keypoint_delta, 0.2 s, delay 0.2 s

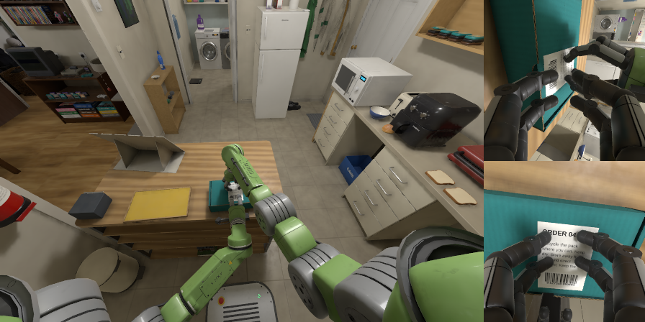R -40 733 480, -1 100 3, 97 0 25, 29, tips 18 -23 146, 18 23 146, -18 21 146, -18 -23 147. L -31 707 378, -10 44 89, -5 -90 44, 15, tips 18 16 146, 18 -15 146, -18 -15 146, -18 16 146. Base. Head -6 48. Camera 1679, 0 74 67, 100 0 0

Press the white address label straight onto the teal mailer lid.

R502507487495500494504501496t500500500i500500501m500510503r500487503 L420474494501512495501510492t500500500i500500500m500500500r500500500 B500500500 E499500
